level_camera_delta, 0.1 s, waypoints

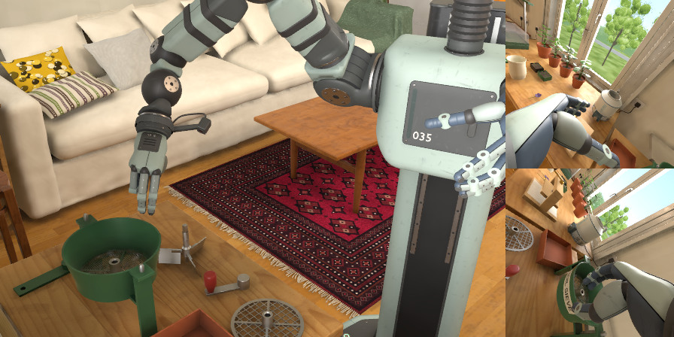R -175 487 783, -15 97 -17, 0 -18 -98, 33, tips 13 17 104, 20 62 105, 5 63 105, -8 34 55. L 232 287 580, -92 38 0, -11 -27 96, 81, tips 13 10 103, 18 -89 104, 3 -89 105, -11 -90 102. Base. Camera 668, 0 47 88, 100 0 0

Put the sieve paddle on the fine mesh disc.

R536528553496497497499t500499500i500500500m500500500r500500500 L499500500 B500500500
